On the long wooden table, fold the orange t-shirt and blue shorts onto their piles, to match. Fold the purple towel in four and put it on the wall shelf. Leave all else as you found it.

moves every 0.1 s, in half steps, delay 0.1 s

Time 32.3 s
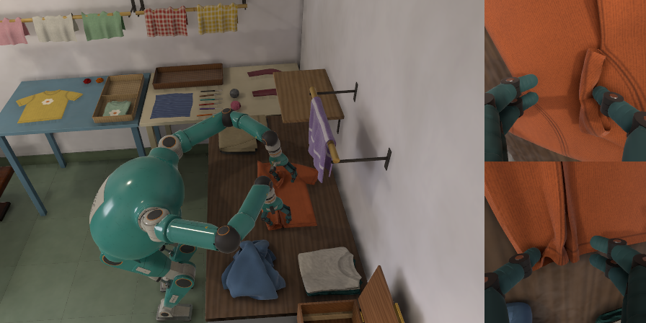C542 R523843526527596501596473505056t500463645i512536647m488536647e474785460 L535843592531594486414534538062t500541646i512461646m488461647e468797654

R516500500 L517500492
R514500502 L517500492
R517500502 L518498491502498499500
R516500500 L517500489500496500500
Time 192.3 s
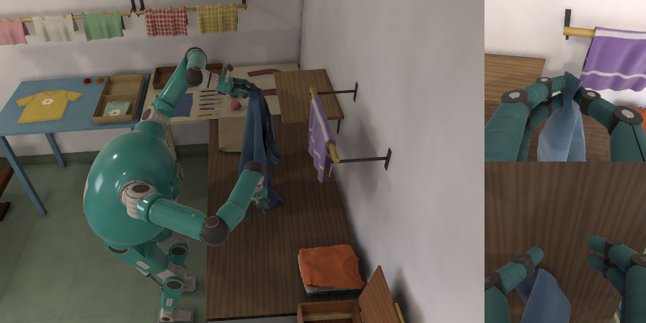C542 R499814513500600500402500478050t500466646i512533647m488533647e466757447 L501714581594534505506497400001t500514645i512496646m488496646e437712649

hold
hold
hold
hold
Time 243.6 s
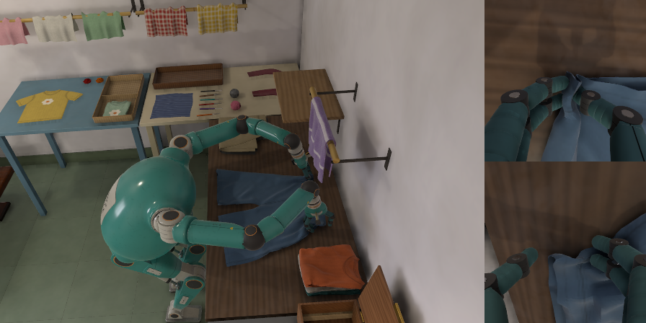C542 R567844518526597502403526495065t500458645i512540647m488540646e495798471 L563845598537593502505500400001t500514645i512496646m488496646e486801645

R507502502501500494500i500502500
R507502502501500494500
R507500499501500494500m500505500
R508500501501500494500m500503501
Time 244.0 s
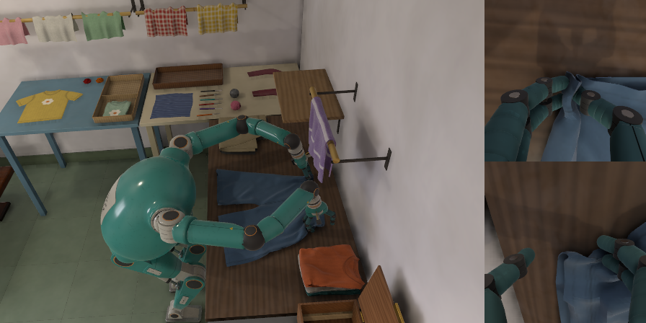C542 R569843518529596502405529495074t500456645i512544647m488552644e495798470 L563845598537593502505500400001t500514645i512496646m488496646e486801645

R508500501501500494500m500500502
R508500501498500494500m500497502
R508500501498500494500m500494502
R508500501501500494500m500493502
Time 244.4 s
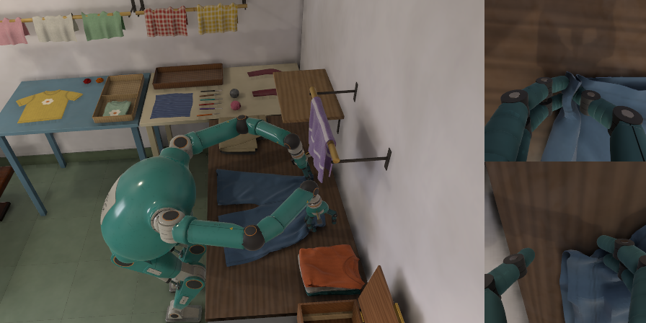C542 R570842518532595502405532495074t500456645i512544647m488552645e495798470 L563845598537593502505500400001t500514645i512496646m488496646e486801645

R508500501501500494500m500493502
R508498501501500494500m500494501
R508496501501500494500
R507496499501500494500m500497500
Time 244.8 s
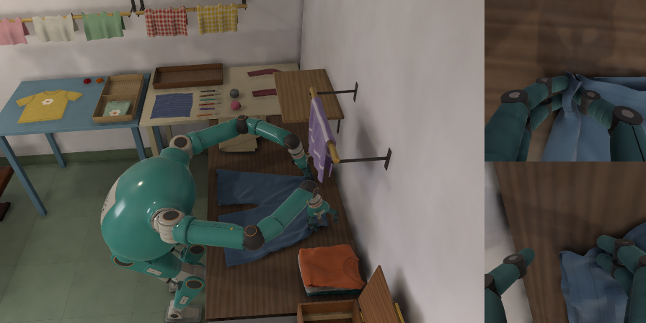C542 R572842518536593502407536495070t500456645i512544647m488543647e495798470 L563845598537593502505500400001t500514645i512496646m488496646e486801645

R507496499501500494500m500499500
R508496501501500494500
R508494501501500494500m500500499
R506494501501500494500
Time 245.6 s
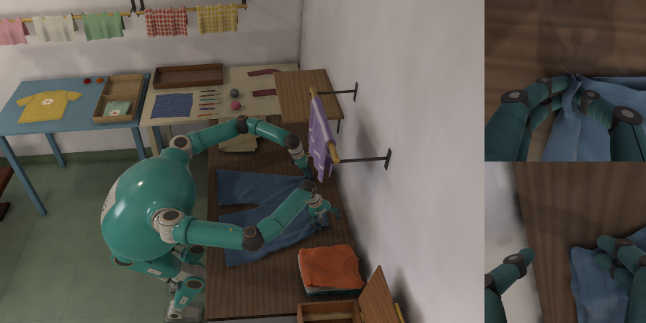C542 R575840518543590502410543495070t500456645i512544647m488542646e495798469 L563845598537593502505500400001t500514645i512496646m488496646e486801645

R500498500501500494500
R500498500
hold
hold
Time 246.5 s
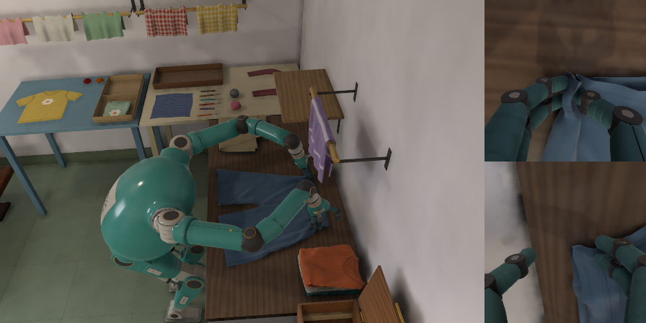C542 R574839519546589502411546497061t500460645i512537647m488539646e494797467 L563845598537593502505500400001t500514645i512496646m488496646e486801645

R467472503506510501500t500505500i500496500m500495500e491482482
R458470505506514501500t500501500i500499500m500499500e491474482
R449474512508518504500t500506499i500495499m500496499 L500500500500500497500
R440482517509522505500t500502500i500499500m500498500
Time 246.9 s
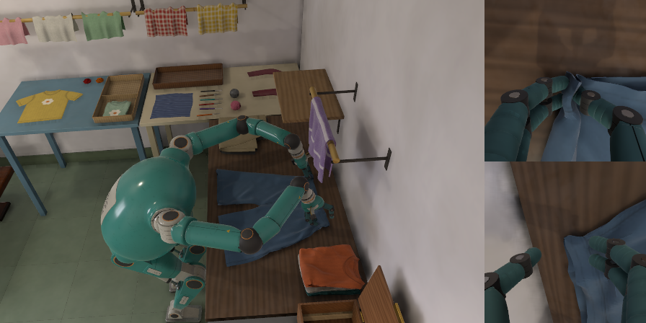C542 R567833519546589502411546505054t500464645i512534647m488535646e492794464 L563845598537593502505500400001t500514645i512496646m488496646e486802645

R433486522508524507500t500505500i500496500m500496500 L500498500501500494500
R429492530507526509500t500499501i500501501m500500501 L500500500501500494500
R427494537509528511500i500501500 L500502500501500494500
R426494542509528511500 L500502500499500493500
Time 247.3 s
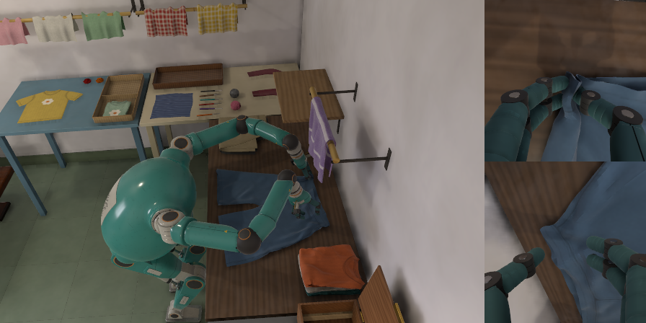C542 R551830525541591500412540527048t500467646i512532647m488533647e492791463 L563845598541591502505500400001t500514645i512496646m488496646e485803646

R425494546509526511500 L500500500499500493500
R425494551509526511500 L500498500499500493500
R426494555507528509500 L500498500501500494500
R426494558507528509500e511486547 L500500500501500494500
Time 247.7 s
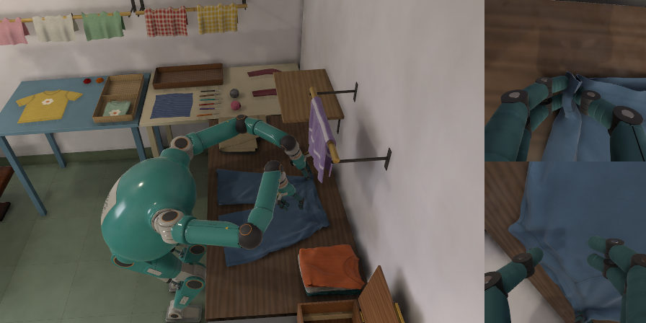C542 R537829534535594498416532544050t500466646i512533646m488533647e493790467 L563845598545589502505500400001t500514645i512496646m488496646e484803648

R427496559509528511500e509482547 L501500502499500493500
R426498561509528511500 L498500501499500493500
R427500562507526509500 L498504501501500494500
R429496565507526509500 L500498500502500493500
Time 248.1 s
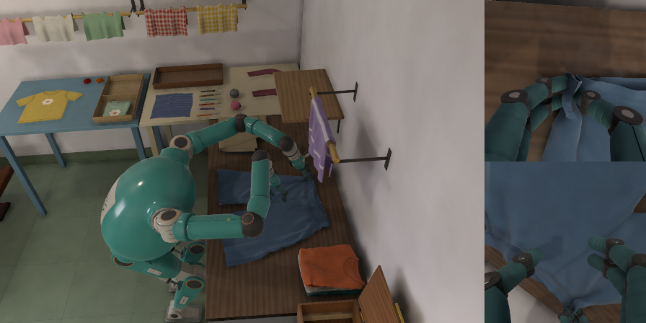C542 R519828549527596497427522564050t500466646i512533646m488533647e495786481 L563845598550587502505500400001t500514645i512496646m488496646e483803650

R431498564509528511500e497468555 L500498500499500493500
R432498563509528511500e493464553 L500498500499500493500
R436498560507528509500 L500500500501500494500
R437500559509528511500 L500502500501500494500
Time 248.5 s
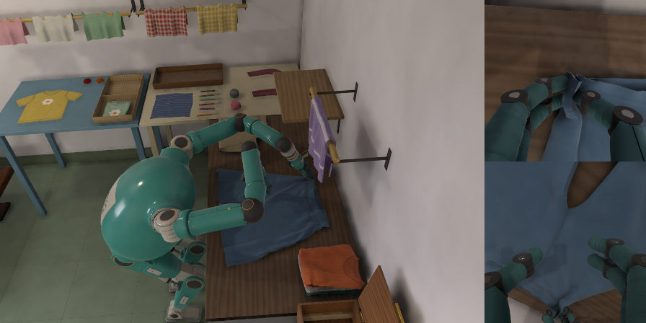C542 R504827563520598498440514579050t500466646i512533646m488533647e495781493 L563844598554584503505500400001t500514645i512496646m488496646e482803651

R439500558509528511500 L500500500501500494500
R440502557507528509500 L498500501501500494500
R443504554505528509500
R446508555501528512500 L500500500
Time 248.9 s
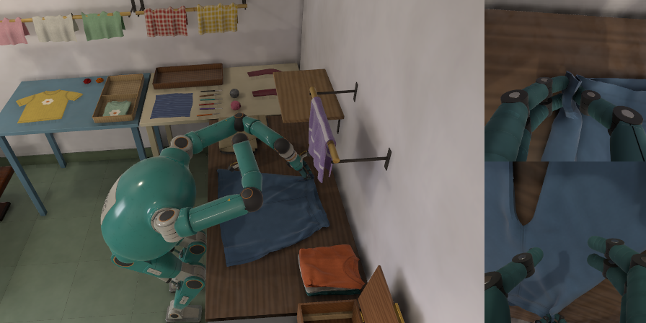C542 R490828576513599500458506590050t500466646i512533646m488533647e494781506 L563844598557582503505500400001t500514645i512496646m488496646e482803652

R446512555501528512500e485496562
R448516553500528510500
R451520554500528510500
R452524555501528512500
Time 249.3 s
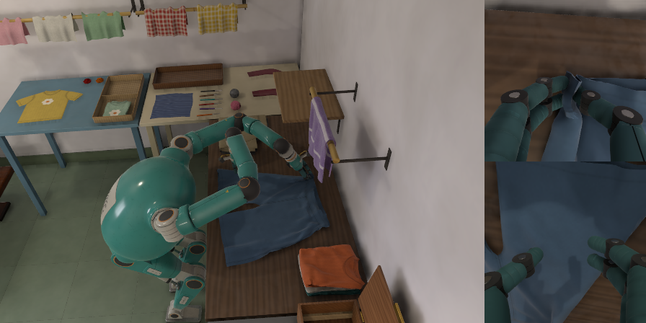C542 R479830588504600498478503597050t500466646i512533646m488533647e491781519 L563844598557582503505500400001t500514645i512496646m488496646e482803652

R455524553501526512500
R461524548500524510500
R466522541501522507500 L501498502
R470520536501520507500
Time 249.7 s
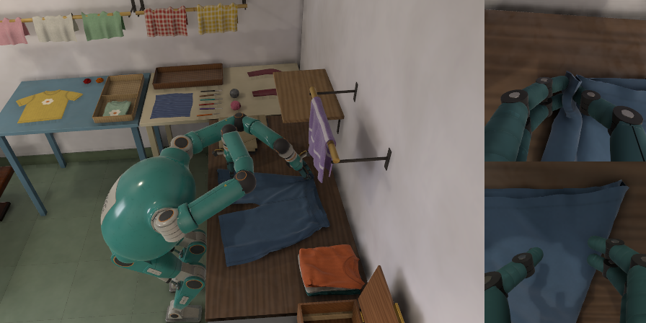C542 R470835598497600498494502600050t500466646i512533646m488533647e488784528 L563844598557582503505500400001t500514645i512496646m488496646e482803652

R477516528502516506500
R484512522501512504500e491502517
R491508515
R492504509501504502500
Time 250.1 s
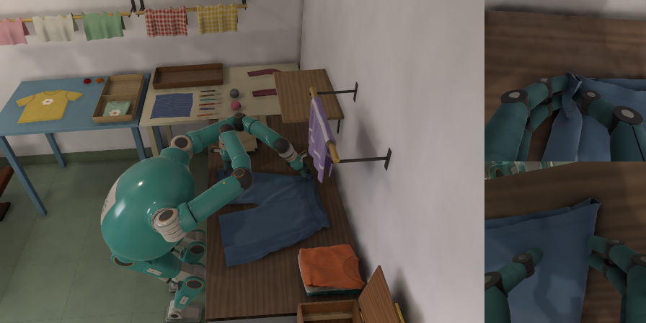C542 R465839605492600499508502600050t500466646i512533646m488533647e485785534 L563844598557582503505500400001t500514645i512496646m488496646e482803652

hold
hold
R500500500
hold
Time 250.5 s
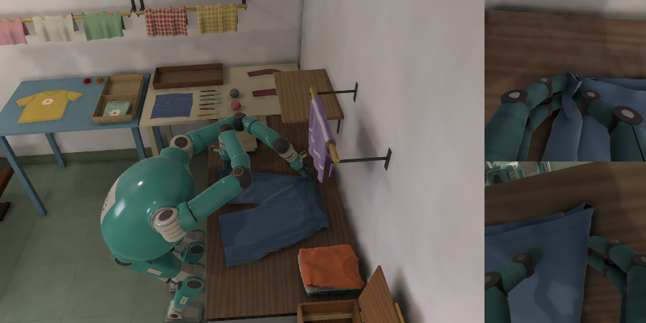C542 R464839606492600499509501600050t500466646i512533646m488533647e485786534 L563844598557582503505500400001t500514645i512496646m488496646e482803652

R500502500
R500506500502500499500
R498514501502500496500
R497518500502500496500
R496522501503500495500
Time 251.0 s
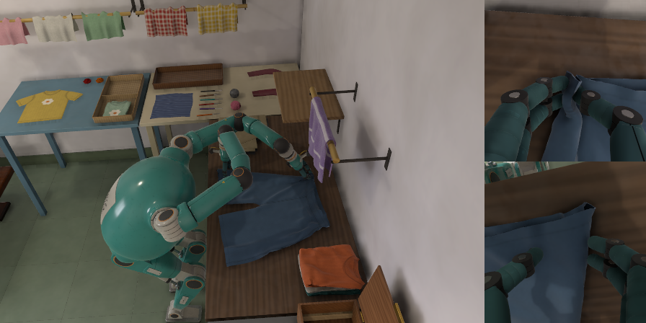C542 R464842606494600501509500600050t500466646i512533646m488533647e485787534 L563844598557582503505500400001t500514645i512496646m488496646e482803652

R497520500503500495500
R497516500502500496500
R500508500
hold
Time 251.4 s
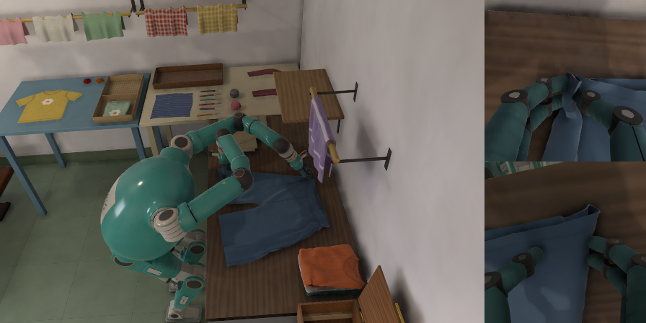C542 R464845606497600502509498600050t500466646i512533646m488533647e486787534 L563844598557582503505500400001t500514645i512496646m488496646e482803652

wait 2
R500502500
R500504500
R498506501
R498506501
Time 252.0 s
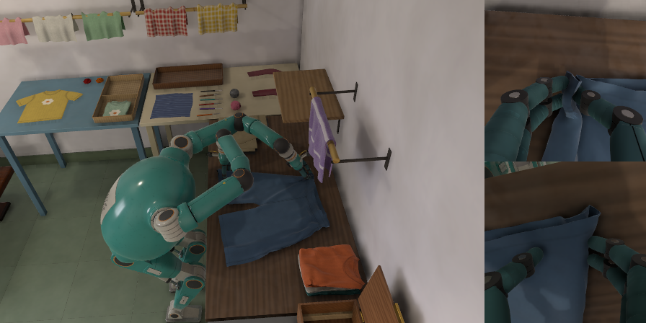C542 R463846606497600502509498600050t500466646i512533646m488533647e486788534 L563844598557582503505500400001t500514645i512496646m488496646e482803652

R500506500
R500506500
R500508500
hold
R500506500
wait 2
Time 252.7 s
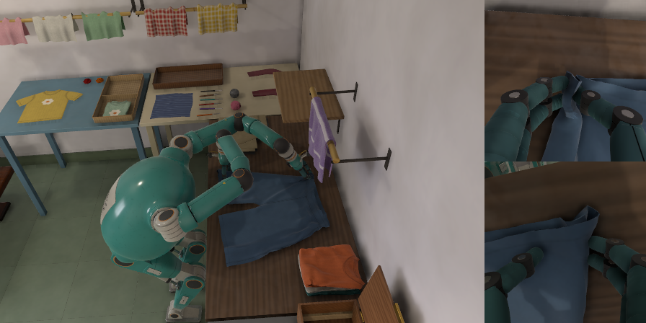C542 R463846606497600502509499600050t500466646i512533646m488533647e486788534 L563844598557582503505500400001t500514645i512496646m488496646e482803652

hold
R499504498t500505500i500495500m500495500
R499506496
R501506494t500505500i500495500m500494500
R501504494t500505500i500495500m500494500
R501506494t500505500i500495500m500494500
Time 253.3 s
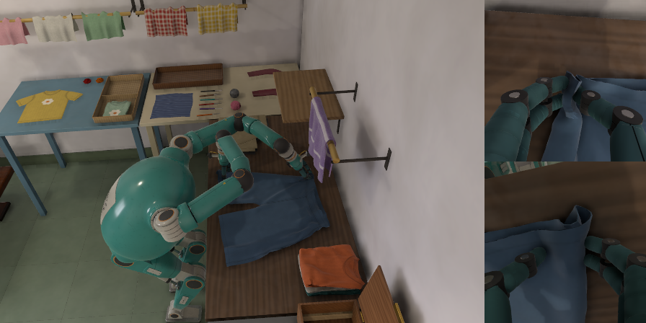C542 R463846605497600502509499600040t500471645i512528647m488527647e486788533 L563844598557582503505500400001t500514645i512496646m488496646e482803652

R501506494t500505500i500495500m500494500
R499506493t500505500i500495500m500494500
Rt500505500i500495500m500494500
R499506496t500504500i500495500m500494499
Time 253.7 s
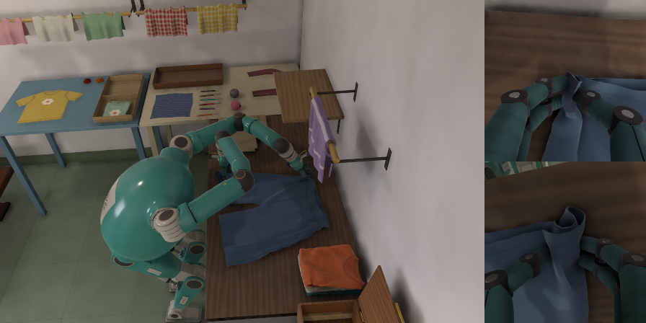C542 R463846604497600502509499600029t500476645i512522647m488521647e487788532 L563844598557582503505500400001t500514645i512496646m488496646e482803652

R499504493t500504500i500495500m500494499
R499506493t500504500i500495500m500494499
R501506494t500504500i500495500m500495500
R501504494t500503501i500495500m500496500
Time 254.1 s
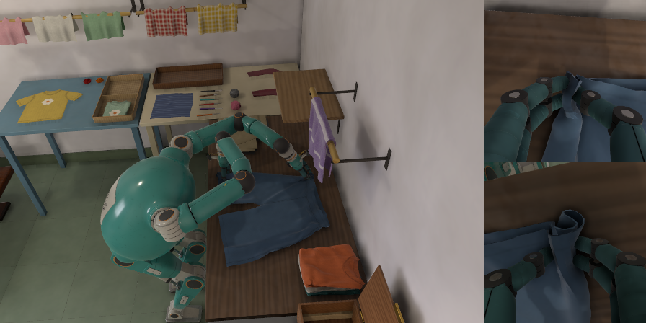C542 R463846602497600502509498600018t500481645i512516647m488515647e487788531 L563844598557582503505500400001t500514645i512496646m488496646e482803652

R499506493t500503501i500495500m500495500
R499506493t500504501i500495500m500495500
R501506494t500504501i500495500m500495500
R499506496t500504501i500494500m500494500
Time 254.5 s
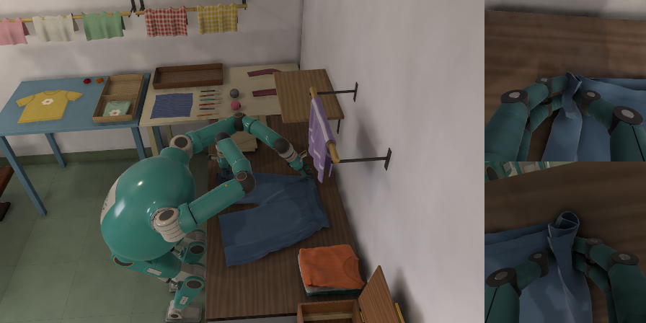C542 R463846601497600502509498600009t500486645i512511647m488512647e488788530 L563844598557582503505500400001t500514645i512496646m488496646e482803652

R499506493t500505500i500494499m500494499
Rt500503500i500493499m500493499
Rt500500499i500493499m500497499
Rt500499500i500493499
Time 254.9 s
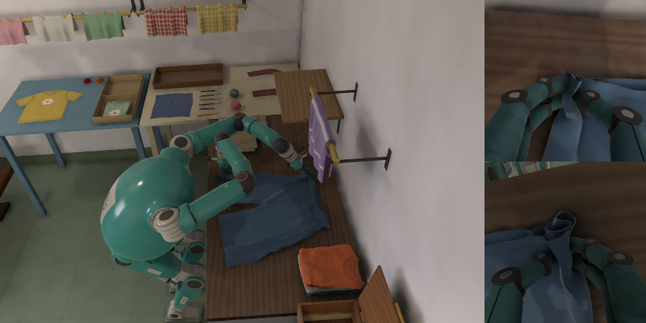C542 R463846600497600502509498600005t500487646i512508648m488511648e488788529 L563844598557582503505500400001t500514645i512496646m488496646e482803652

R500506497i500492499
Rt500509497i500492496m500491496
Rt500517493i500487493m500485494
Rt500523489i500483490m500481491
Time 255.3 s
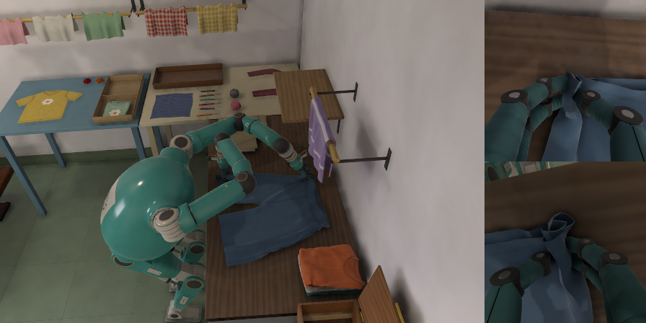C542 R463846600497600502509498600001t500489645i512506648m488509647e488788529 L563844598557582503505500400001t500514645i512496646m488496646e482803652

Rt500521489
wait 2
R499500498 L500498500
R499496498503498500500 L502496499500500497500
R500486497504498502500 L500492497501500494500
R502476496505498503500 L500488497501500494500
